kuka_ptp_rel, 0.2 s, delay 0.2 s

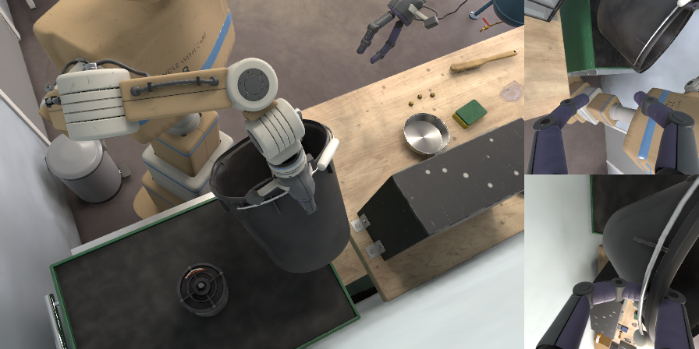R joints 144 11 -128 78 -65 36 3, 512 -199 374, 39 1 -92, -81 48 -34, 0, tips 0 28 109, 0 37 148. L joints 128 34 -132 65 -47 82 -150, 448 225 346, -17 -73 -66, -39 -56 73, 60, tips 0 39 146, 0 -38 146. Torso joints 644. Camera 532 -463 1089, -16 36 -92, 85 53 5

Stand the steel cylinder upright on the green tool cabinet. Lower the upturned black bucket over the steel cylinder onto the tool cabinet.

R: PTP_REL {A1 2.94, A2 4.61, A3 1.08, A4 6.69, A5 2.22, A6 -6.24, A7 -2.28}
L: GRIP(60.4)
